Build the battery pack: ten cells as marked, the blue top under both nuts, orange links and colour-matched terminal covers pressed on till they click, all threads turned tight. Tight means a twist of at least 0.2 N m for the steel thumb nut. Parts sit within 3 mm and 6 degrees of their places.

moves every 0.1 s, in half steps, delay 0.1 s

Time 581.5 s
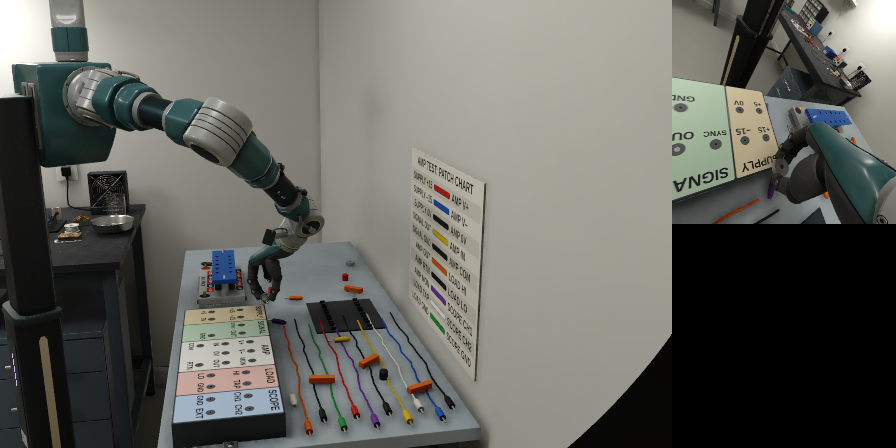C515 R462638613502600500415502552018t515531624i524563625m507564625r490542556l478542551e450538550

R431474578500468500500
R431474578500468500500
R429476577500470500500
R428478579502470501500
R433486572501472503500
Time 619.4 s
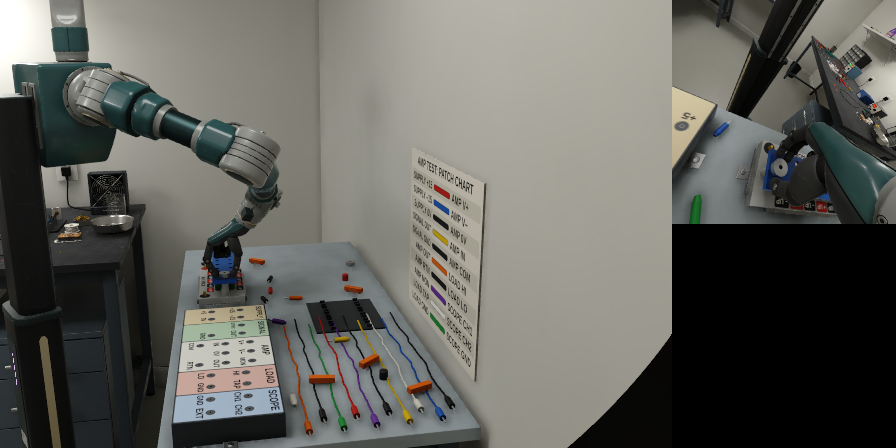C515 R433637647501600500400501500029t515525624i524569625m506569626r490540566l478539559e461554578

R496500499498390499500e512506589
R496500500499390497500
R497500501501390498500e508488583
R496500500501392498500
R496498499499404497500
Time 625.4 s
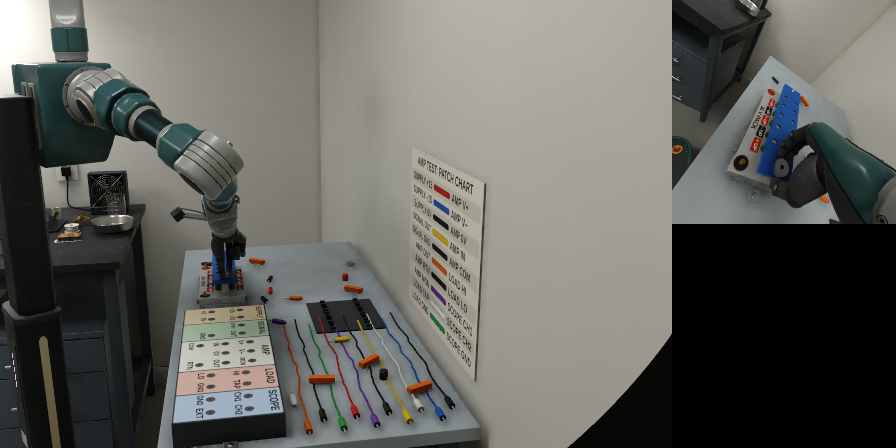C515 R433637646501600499493501600030t515524624i523569625m506569625r490541562l478540556e446552550

R499500502500436500500r500500502
R497500503499434502500r500500502
R495498502499420502500r500500502l501500501
R493498502499404502500r500499501
R493498502502394501500r500499501
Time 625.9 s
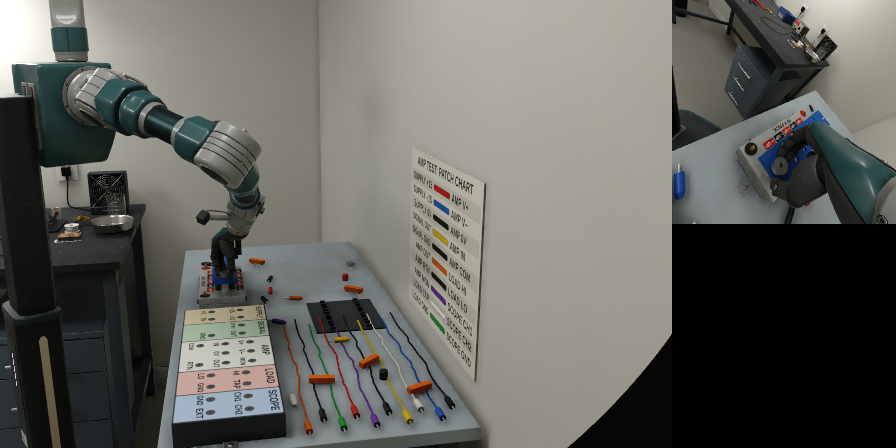C515 R434637646501600498437502578030t515524624i523569625m506569625r490541565l478540558e453550559

R495498502502390501500l500499501
R496498500500390500500e527522588
R496498500498390499500
R497500501498388499500
R496500500498388499500
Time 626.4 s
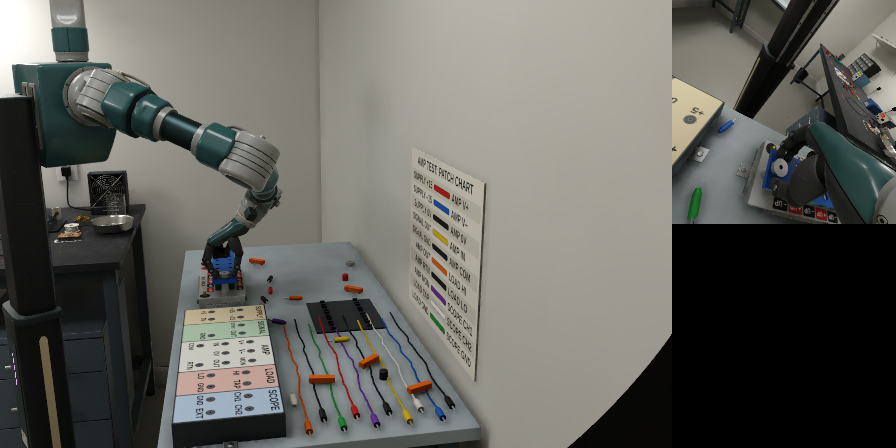C515 R434637647501600500400502492030t515524624i523569625m506569625r490540566l479539560e460556579

R496500499498402499500e510504577
R498500499499422497500
R498500499499452497500
hold
R497500501500496500500
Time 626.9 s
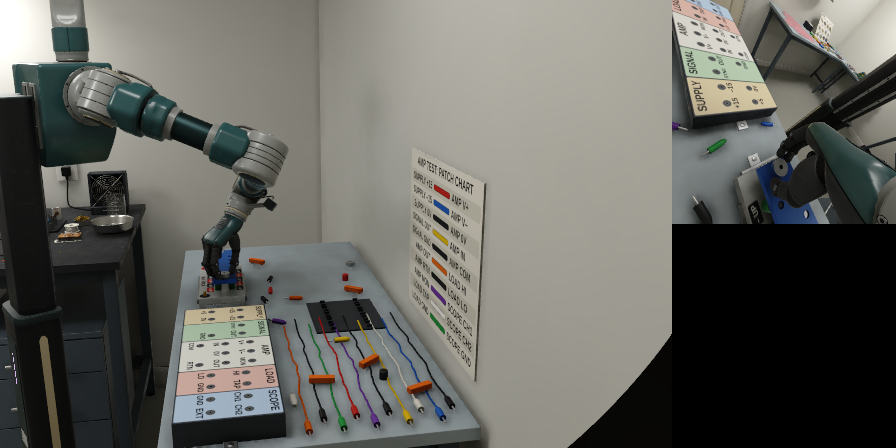C515 R433637647502600500434501425030t515524624i523569625m506569625r490540566l478539560e463558596

R497500501
hold
Rm500498500
R496498500500502500500t500504501i500496501m500495500
R496498500500504500500m500495500
R496500500500506500500t500504500i500495500m500495500
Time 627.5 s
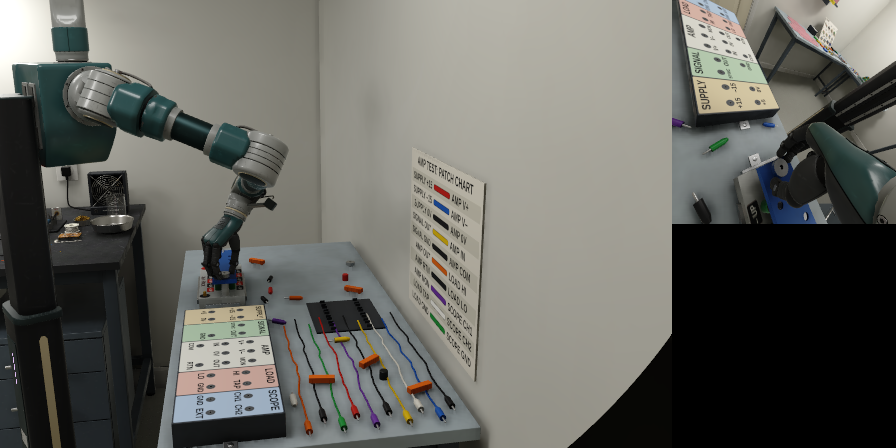C515 R433637647501600500435501424028t515525624i523568625m506567625r490540566l478539560e463558597

R496500500500506500500t500506500i500493500m500495500
R498500499500512500500i500493500m500495500
R498500499500520500500t500503499i500497499m500498499
R498500499501542498500t502516494i498491496m500493496r500500498l500501498
R497500501501564498500t504529488i497486494m499487493r500500497l501500497
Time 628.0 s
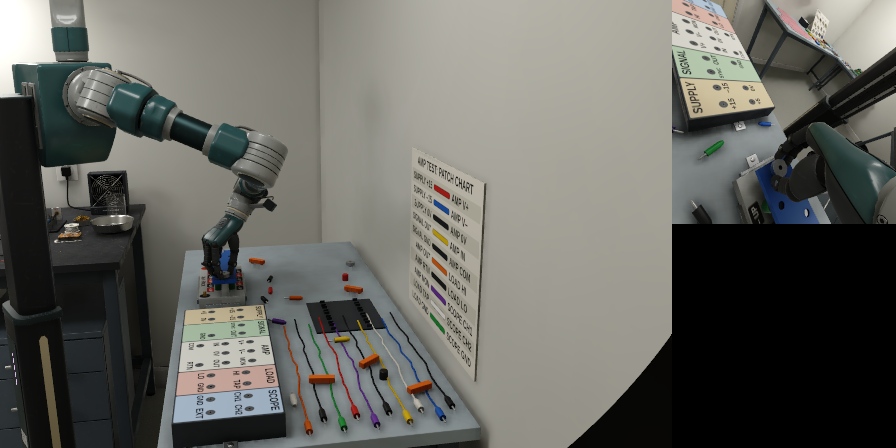C515 R433636647501600500428501430019t514528625i524562627m506562626r490540566l478539560e462558594

R497500501500576500500t506534485i497483493m499484492r500500497l501501497
R498498499500578500500m499485493r500500497l501501497e492490439
R498498499500578500500i497482493m499485493r500500497
R498498499500578500500t506532486i497482493r500500497l500500498
R498498499502578501500r500500497l500500498
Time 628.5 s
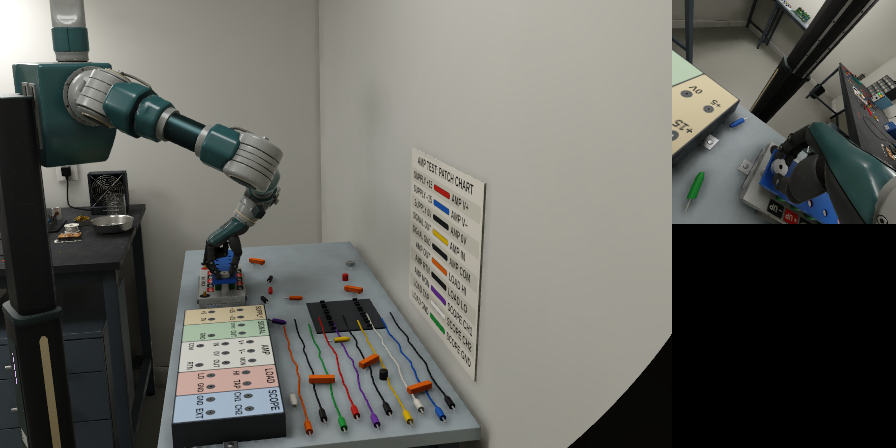C515 R433637647502600499401501488016t513531624i523562625m506561625r490540562l479540555e460557580

R498498499503578499500
R496498499501578498500r500501497l500501498e484472438
R496498499500580500500
R498498499500580500500
R496498499501578498500t507532486r499501499l500501499
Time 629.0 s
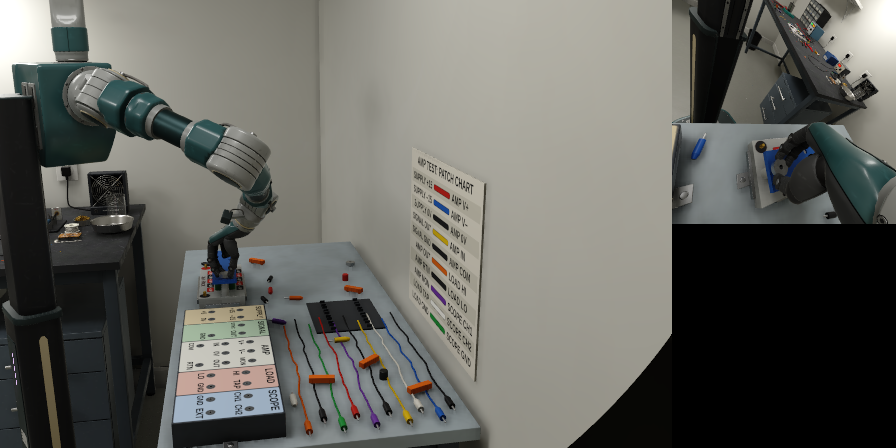C515 R434637647501600499417501556015t513531624i523562625m505561625r490541558l479541552e455552564

R496498499501574498500
R496498499501572498500
R496498500500568500500r500502499e473504464
R494498500500564500500
R494498500501560498500e468522468
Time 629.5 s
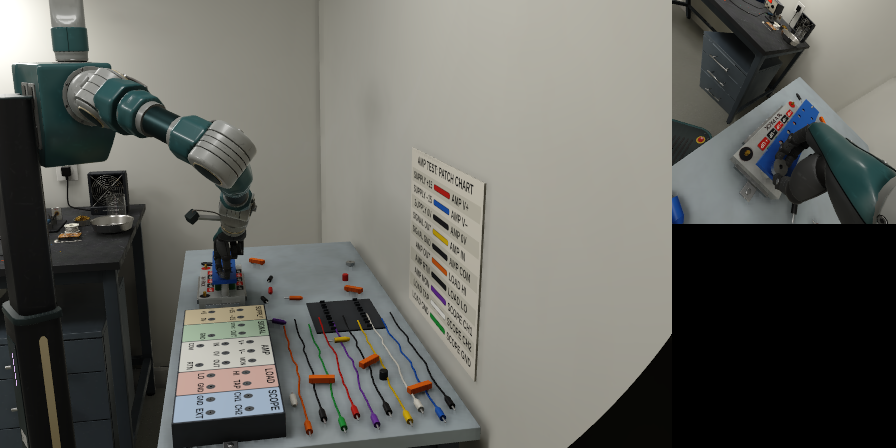C515 R434637646500600499469501595015t513531624i523562625m505560625r490542556l478542551e449549553

R496498500501558498500
R496498500501550498500
R497498501500540500500
R497498501500526500500
Rt511532486i497482493
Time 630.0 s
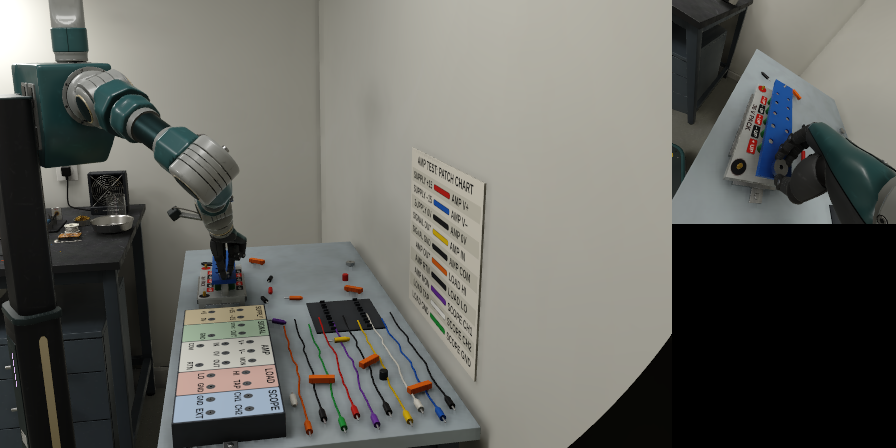C515 R433637646500600500515500599015t511531623i523562625m505561625r490543556l478542551e443555548

hold
hold
R495498502500514500500
R494498504500526500500
R494496504500530500500
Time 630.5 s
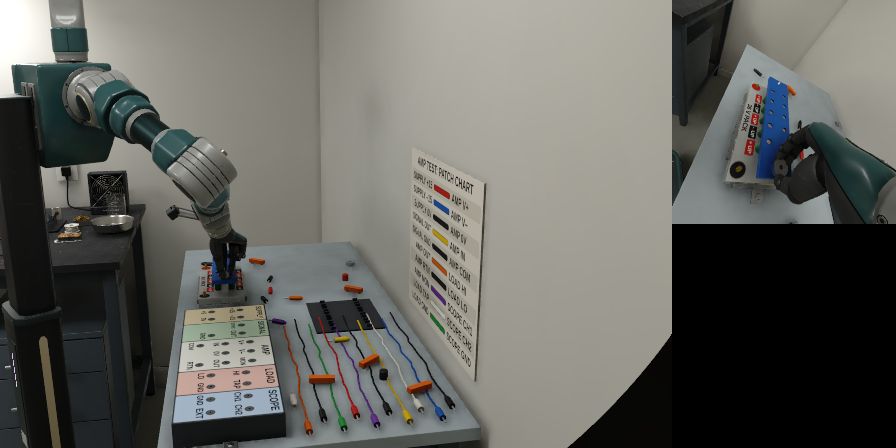C515 R433637646500600500523500597015t511531624i523561625m505561625r490543556l478542551e442556548

R495496502500530500500t513533486
R495498502500530500500
R495498502498530499500
R495498502498530499500t515533485m500484492
R496498500500530500500
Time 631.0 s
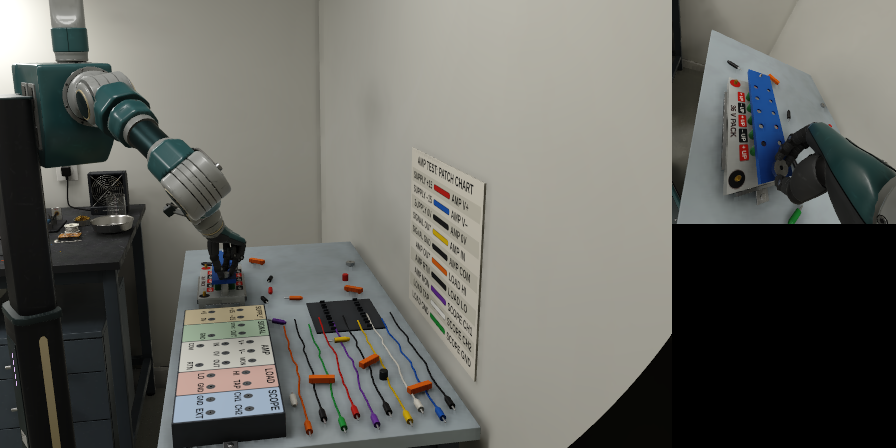C515 R433637646500600500547500588015t510531624i523561625m505562625r490543556l478542551e439562548

R496496500500520500500
hold
Rt517534485
hold
Rt514526490i498487495m500487494
Rt505509498i499495499m500496499
Rt500499500i500501500m500501500
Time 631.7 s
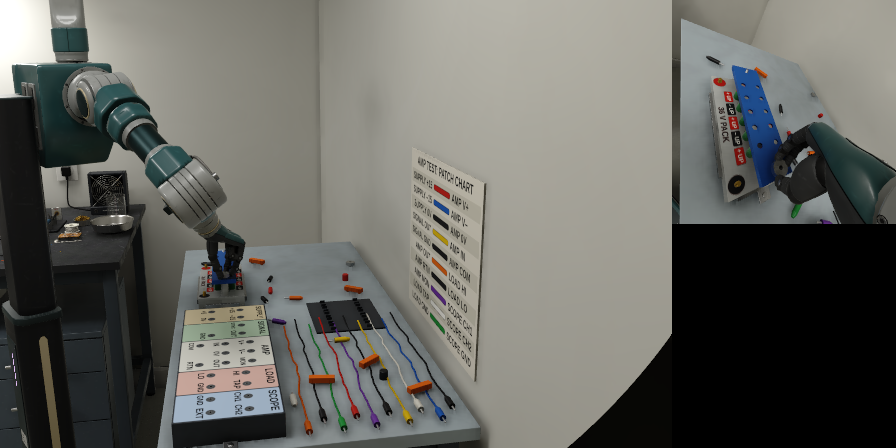C515 R433637646500600500559500581016t510531624i524561625m506562625r490543556l478542551e437566548

R493498502t500499500
Rt501499500i499502500m500501500
Rt501499500i499502500m500502500
Rt502495500i500506500m500505500r500499501l500499501
Rt505492500i500508500m500509499r500500503l500500503
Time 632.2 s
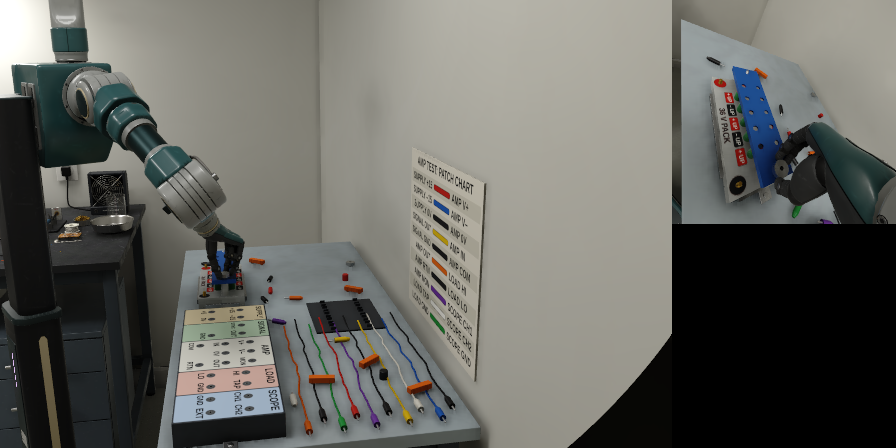C515 R433637646500600500559500581022t509527624i523564626m506565626r490543556l478542551e437566549

Rt505495500m500506499r500499504l500499504
Rm500502500r500497504
R498498499t502501500r500498505l501497504
R500490500r500500504l501498503
R502480501500502500500r500501503l501499503
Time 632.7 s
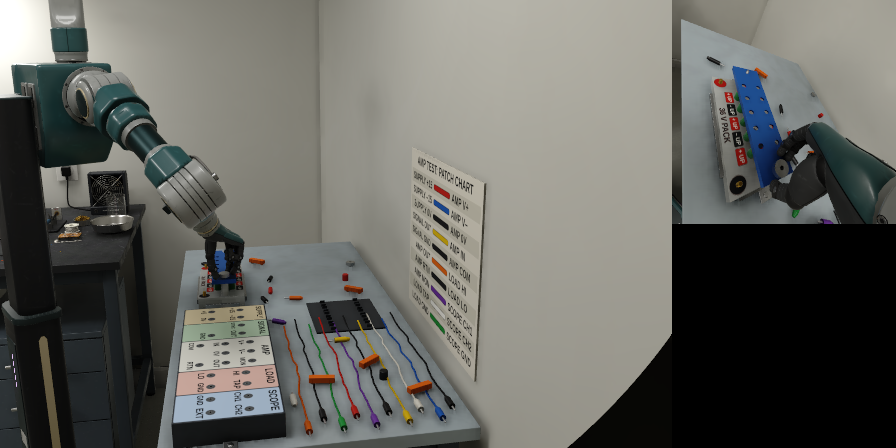C515 R433636646500600499559501581035t514522624i523571626m506571625r490540563l478539557e437566549

R511472511500504500500r500500502
R523470524500506500500l500500502
R538474541500510500500r500499501l500500501
R548480551500512500500r500500501
R559482564500514500500
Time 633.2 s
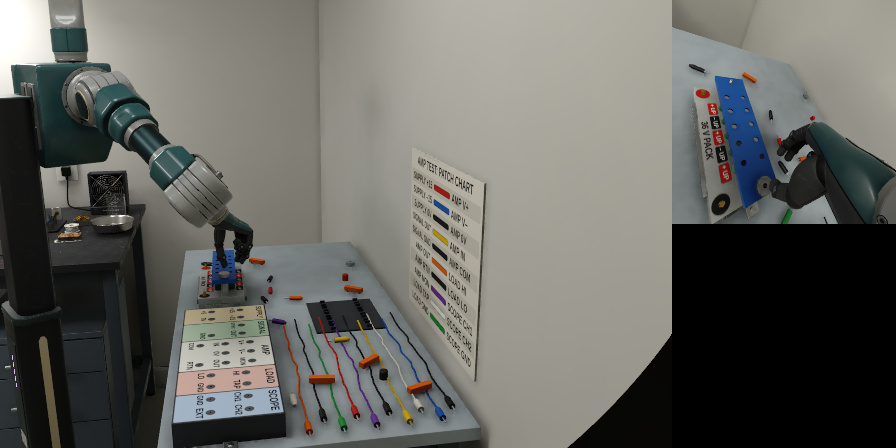C515 R439630652499600500564501577034t515522624i523571626m506571625r490540565l478539560e439566551

R567486570500518500500e521532562
R572488574501518498500e520532568
R571490575501518498500e519530572
R571490575501518498500
R570490573501518498500
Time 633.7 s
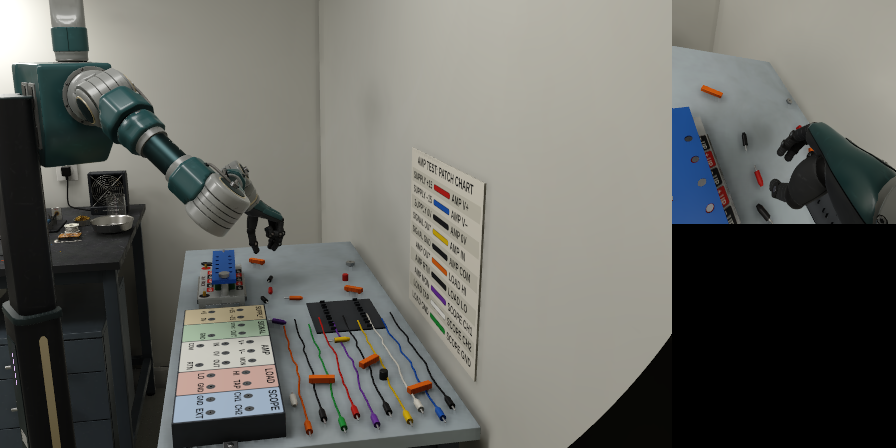C515 R458627670499600500575501566034t515522624i523571626m506571625r490540566l479539560e444576568

R570490573501518498500
R570490573501518498500
R572490574500518500500
R572490574500518500500e515498588
R572490574501518498500
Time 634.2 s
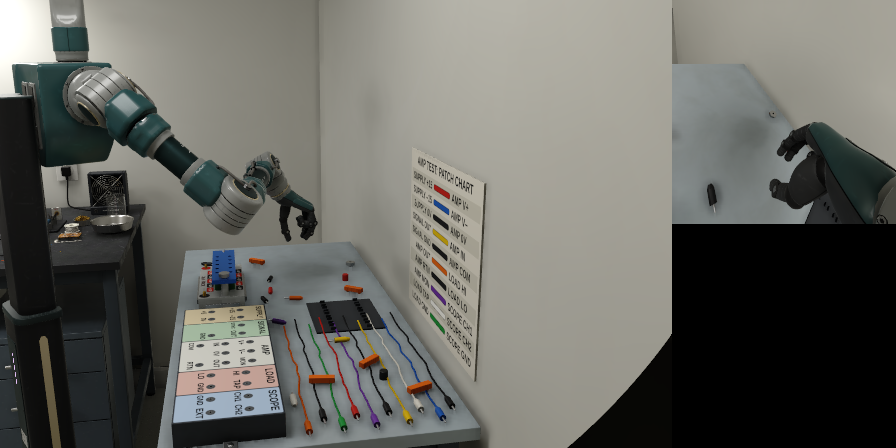C515 R478624689499600500585501553034t515522624i523571626m506571625r490540566l479539560e448581590

R570490573501518498500
R570490573501518498500
R570490573501518498500
R572490574499518497500
R570492573499518497500
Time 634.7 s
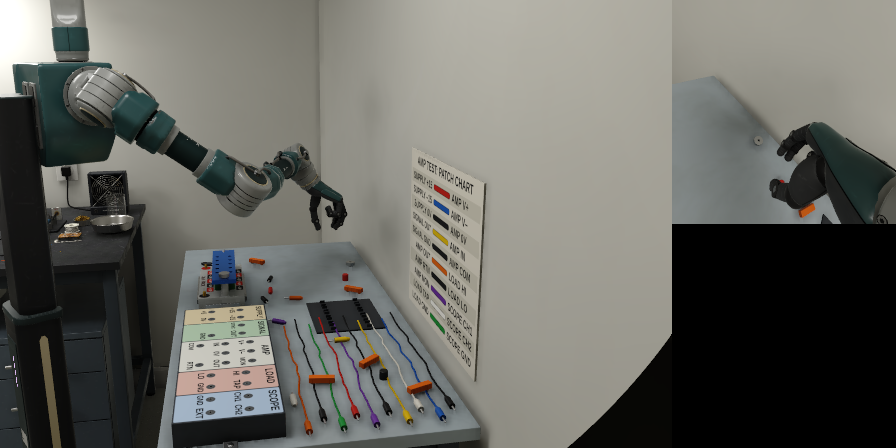C515 R498622708498600500592501539034t515522624i523571626m506571625r490540566l479539560e450578615

R562494565501516496500
R552498553501512496500
R534506535501508498500
R519510518501506498500
R506508507
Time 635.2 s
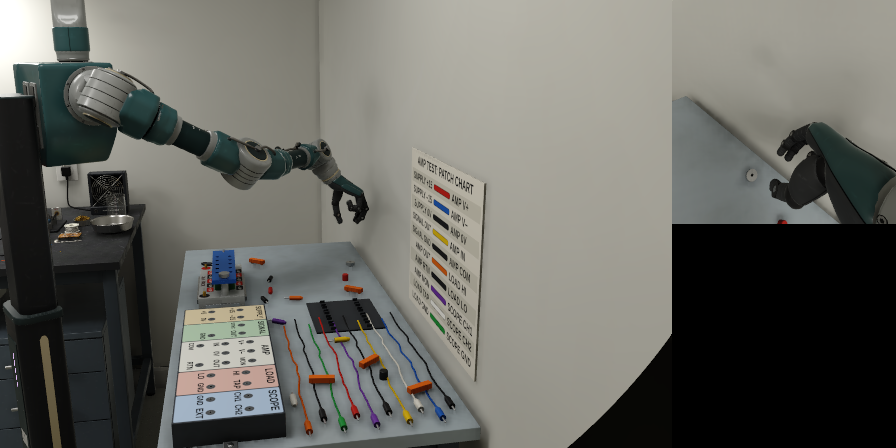C515 R512623722499600500596501528034t515522624i523571626m506571625r490540566l479539560e448568640

R500502500
hold
hold
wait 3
R494498500
hold
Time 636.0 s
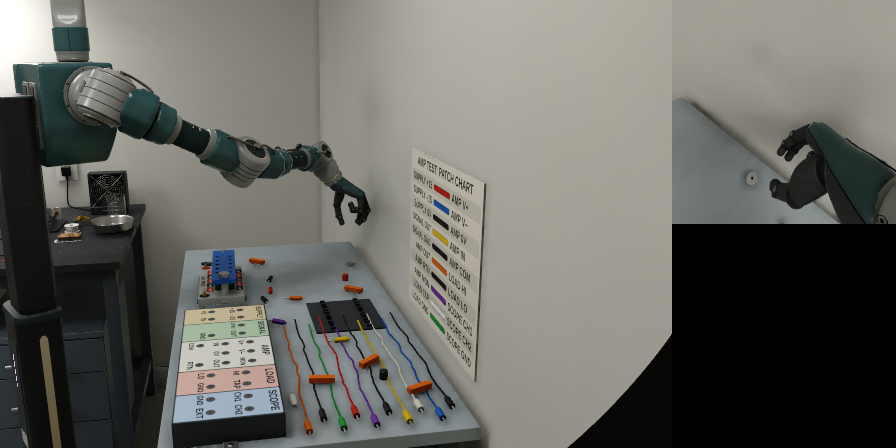C515 R513623722500600500596500527034t515522624i523571626m506571625r490540566l479539560e447567643

hold
hold
R496500499
R496512499e503508503
R496528499e503524503
R496544499e500538506
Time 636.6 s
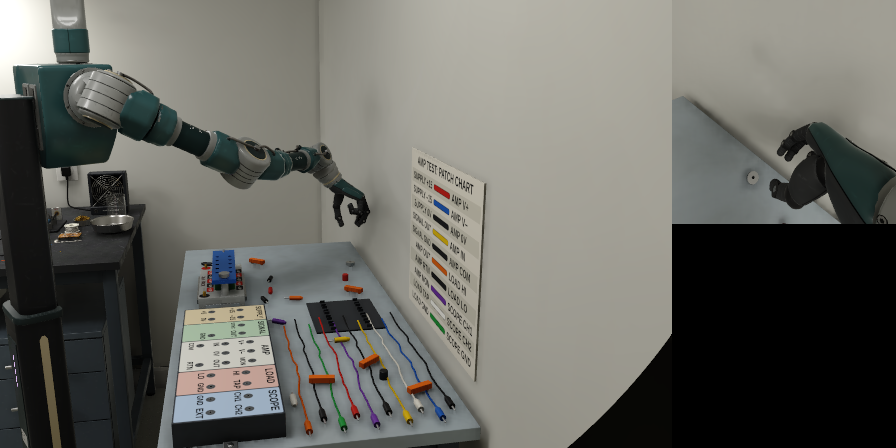C515 R512626722500600500596500527034t515522624i523571626m506571625r490540566l479539560e447568642

R497552501e494542509
R496552500e494544509
R496542499e498542506
R496538499e499540504
R496540499e500538506
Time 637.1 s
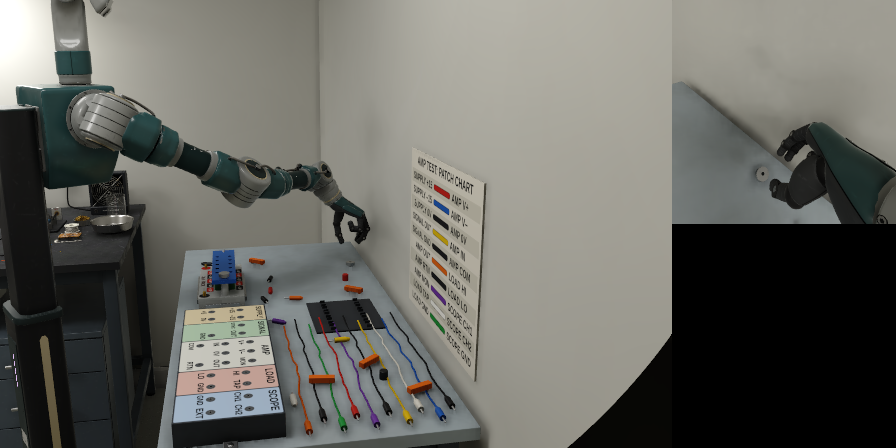C515 R513638722500600500596500527034t515522624i523571626m506571625r490540566l479539560e447579643

R496540499e500538506
R496538500e498538506
R496534499e500538504
R496524500e502534501
R498510499
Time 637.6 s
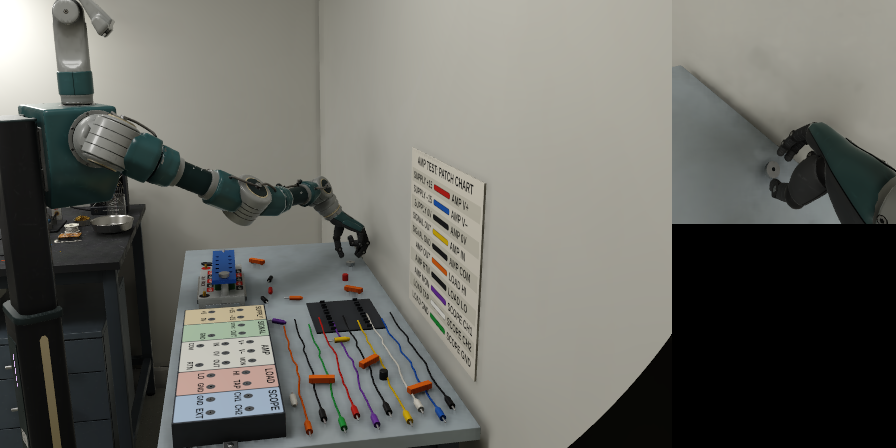C515 R512649722500600500596500527034t515522624i523571626m506571625r490540566l479539560e447590642

hold
hold
hold
hold
R496506500
R496512500
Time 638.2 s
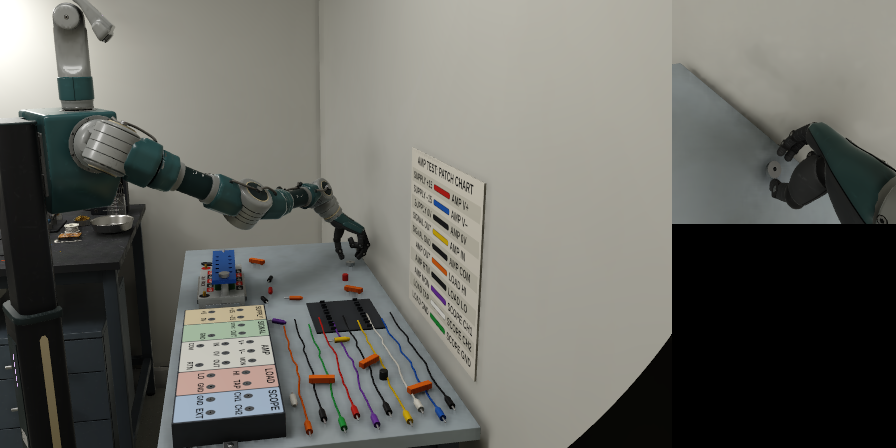C515 R513649722500600500596500527034t515522624i523571626m506571625r490540566l479539560e447592642

R496516500
R496518499
R496516499
R496512499
R496506499
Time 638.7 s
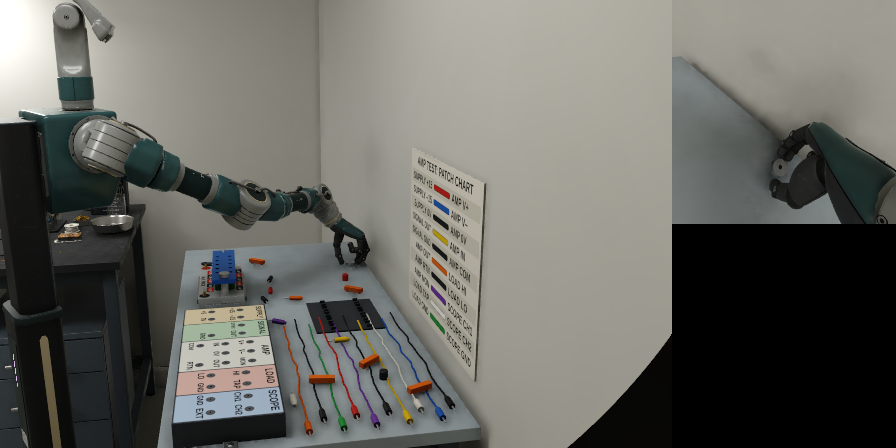C515 R512654722499600500596501527034t515522624i523571626m506571625r490540566l479539560e446593644

R496502499
hold
hold
Rt500504501i500494500m500495500
hold
Rt500504500i500494500m500495500
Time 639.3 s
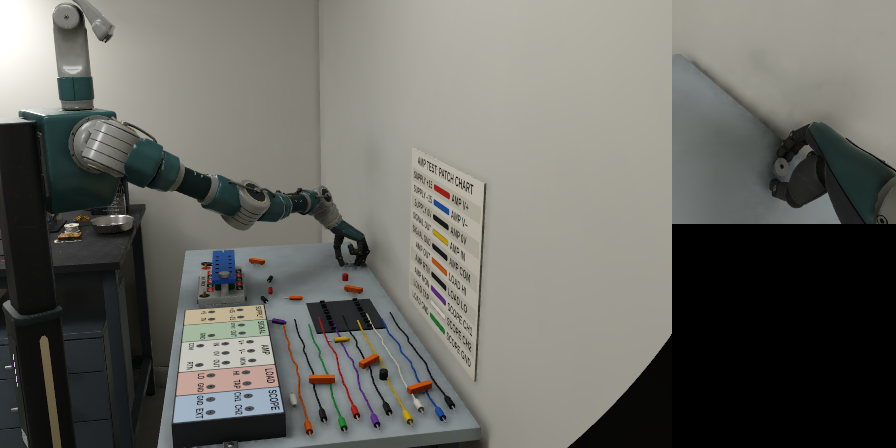C515 R512655723500600500596500527030t515524624i523568626m506569625r490540566l479539560e446593644

Rt500506500i500494500m500495500
Ri500494500m500495500
Rt500505500i500494500m500495500
Rt500502499i500497499m500499499
Rt501507498i500496499m500498499
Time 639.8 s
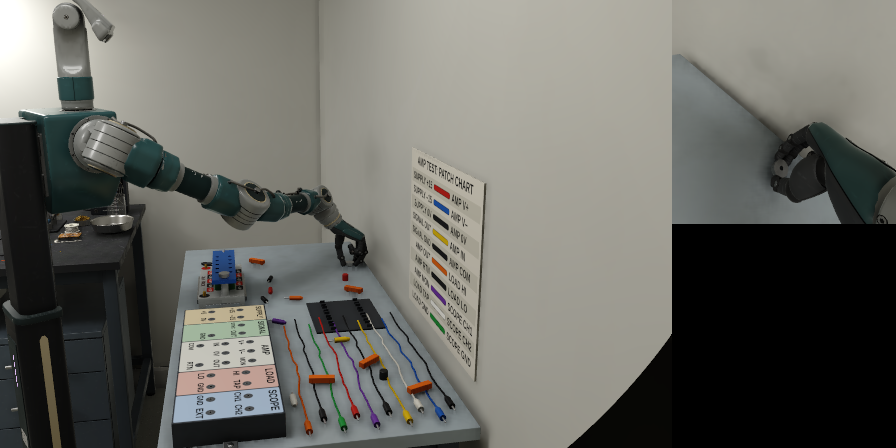C515 R512654722500600500596500527020t514528625i524562626m506562626r490540566l479539560e446593644

Rt502512497i499495498m500497498r500500497l501500498
Rt502514496i499493498m500495498
R496496500r500500497l501500497
R496492499m500495498r500500497l501500497
R498488499i499492497r500500497
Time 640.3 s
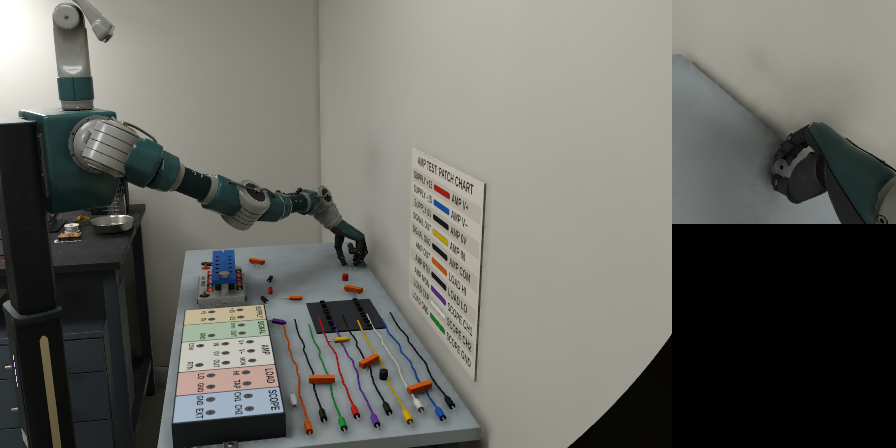C515 R512654723500600500596500527018t515530624i524562626m506562625r490540563l479539557e446593644

R498482499r500500497l500500498
R496482500r500500497l500500498
hold
R496496499i498492498r500501497l500501498
hold
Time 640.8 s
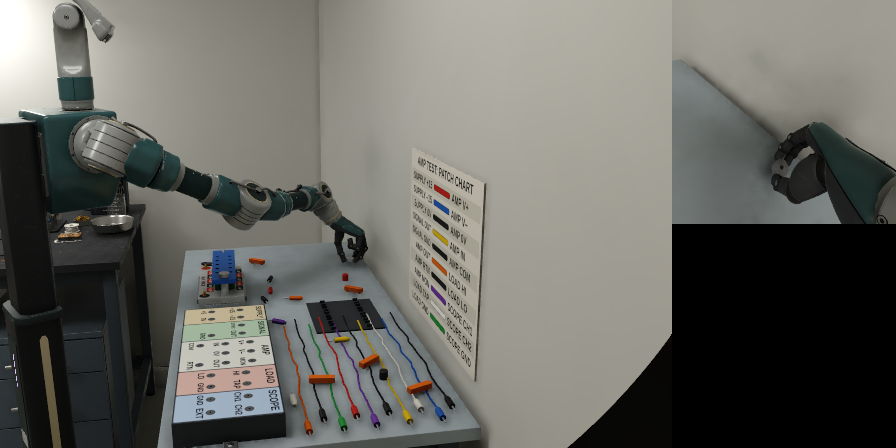C515 R512652723500600500596500527018t515529624i525562626m506562625r490540559l479539554e447593643

hold
Rr499501499l500501499
hold
R496490499e499488504
R496476499t502512497r500502499l500501499e499474504
R496458499e498460506
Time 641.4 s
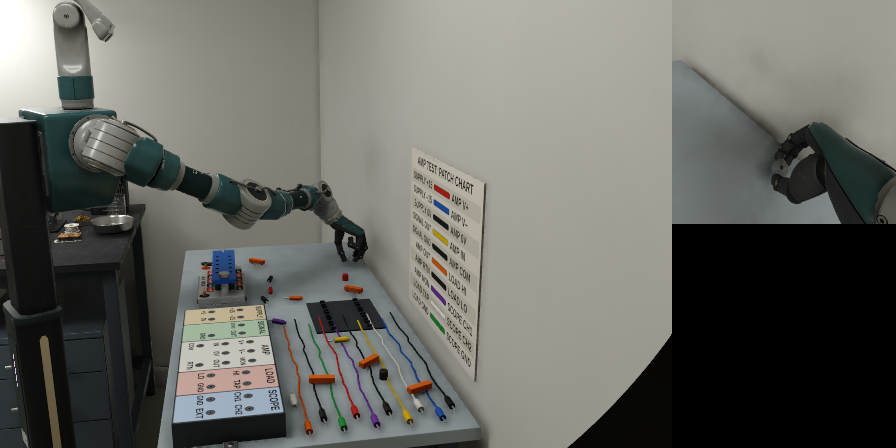C515 R512651722500600500596500527018t515530624i524562626m506562625r490542556l478541552e447592643

R496446500e500452504
R496446500e501452503
R496452499e500456504
R496458499e498456506
R496458499e498454506
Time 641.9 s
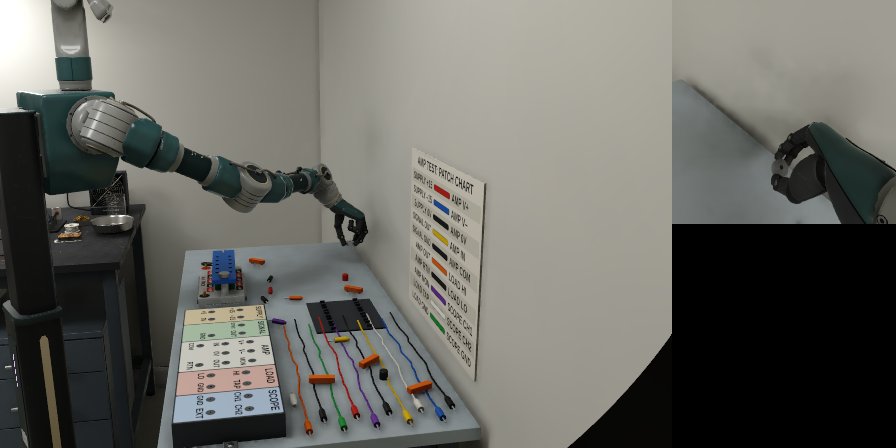C515 R512638722500600500596500527018t515529624i524562626m506562625r490543556l478542551e447582642

R496456500e497454507
R496454500e498454506
R496458499e497456507
R496464499e494456509
R496478499e494464510
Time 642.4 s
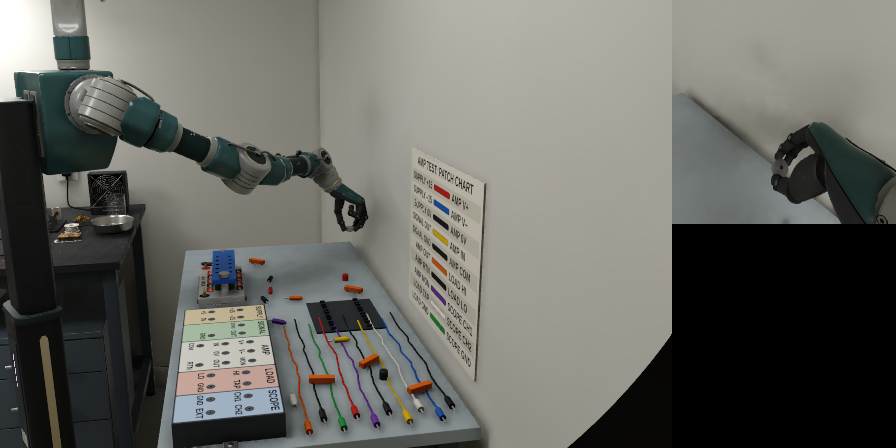C515 R513627722500600500596500527018t515529624i524562626m506562625r490543556l478542551e447571642

hold
hold
hold
hold
hold
R482496497501494498500
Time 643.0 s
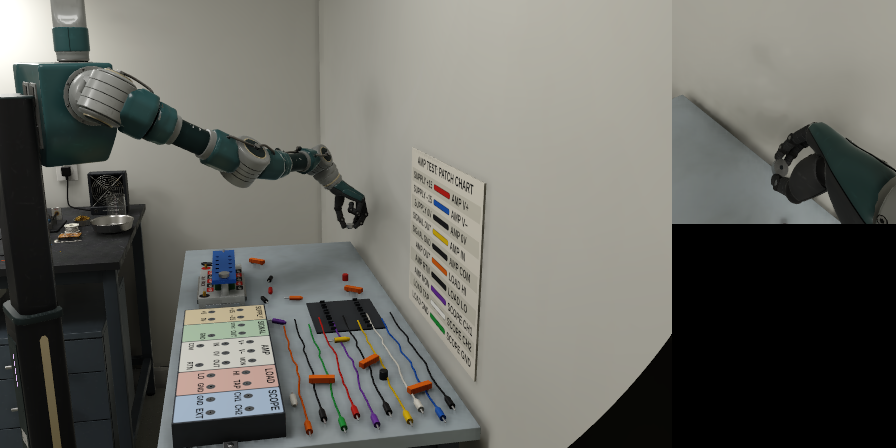C515 R513626722500600500596500527018t515529624i524562626m506562625r490543556l478542551e447567643

R466498493501488498500
R450502485498482499500
R436502481498476499500
R418502478500470500500
R406504476502466501500
